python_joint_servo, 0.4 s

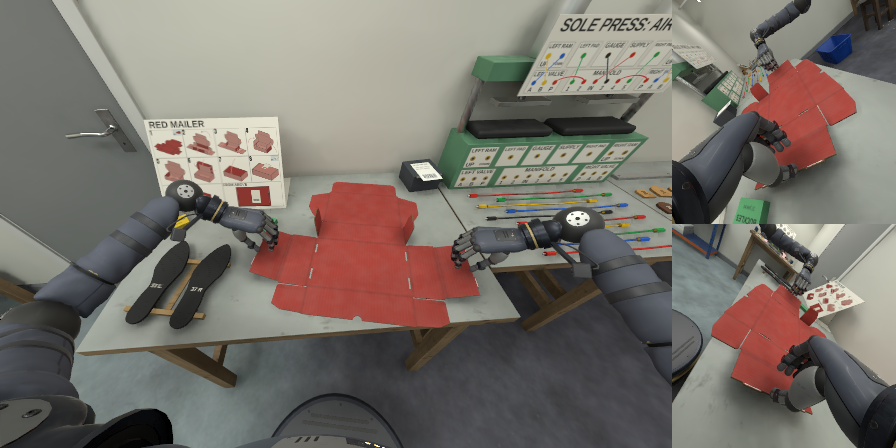R joints 31 56 -24 90 108 -82 -70, 487 -292 56, 2 23 -97, 9 97 24, 27, tips 15 23 125, 21 65 125, 4 66 125, -12 66 122, -28 68 109. L joints 36 54 -32 93 107 -77 -66, 493 244 56, 2 -23 -97, -8 97 -23, 27, tips 14 -24 125, 21 -66 125, 4 -65 126, -12 -66 122, -28 -68 109. Torso joints 631. Base. Head 6 46. Camera 130 8 544, 69 7 -72, 10 -99 0
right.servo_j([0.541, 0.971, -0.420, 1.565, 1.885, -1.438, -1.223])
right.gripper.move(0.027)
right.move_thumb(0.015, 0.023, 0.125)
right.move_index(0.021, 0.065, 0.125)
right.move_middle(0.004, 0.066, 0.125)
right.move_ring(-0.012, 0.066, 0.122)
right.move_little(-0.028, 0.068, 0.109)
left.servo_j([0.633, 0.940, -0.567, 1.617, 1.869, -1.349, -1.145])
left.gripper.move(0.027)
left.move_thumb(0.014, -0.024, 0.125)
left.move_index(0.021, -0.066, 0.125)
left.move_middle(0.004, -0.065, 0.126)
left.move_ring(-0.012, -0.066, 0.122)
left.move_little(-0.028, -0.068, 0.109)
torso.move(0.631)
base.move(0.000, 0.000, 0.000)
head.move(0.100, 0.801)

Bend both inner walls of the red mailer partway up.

right.servo_j([0.542, 0.967, -0.420, 1.567, 1.890, -1.438, -1.219])
right.gripper.move(0.012)
right.move_thumb(0.017, 0.038, 0.122)
right.move_index(0.021, 0.066, 0.125)
right.move_middle(0.004, 0.065, 0.125)
left.servo_j([0.635, 0.934, -0.567, 1.616, 1.873, -1.349, -1.143])
left.gripper.move(0.011)
left.move_thumb(0.016, -0.038, 0.122)
left.move_ring(-0.012, -0.067, 0.122)
left.move_little(-0.027, -0.068, 0.109)
